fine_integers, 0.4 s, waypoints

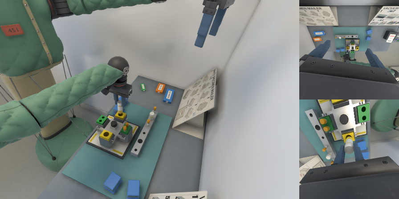R 624 111 200, 0 0 -100, -97 -23 0, 27. L 912 159 609, 0 0 -100, 0 -100 0, 110. Base. Camera 1001 -279 740, -35 64 -68, 82 56 11
62382,11100,19981,-24648,19432,43,2654,91204,15895,60867,31387,2,10,11000,0,0,0

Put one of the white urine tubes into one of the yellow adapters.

62653,10925,18930,-24635,19427,38,2318,91189,15893,60883,31386,2,5,11000,2,-1,2
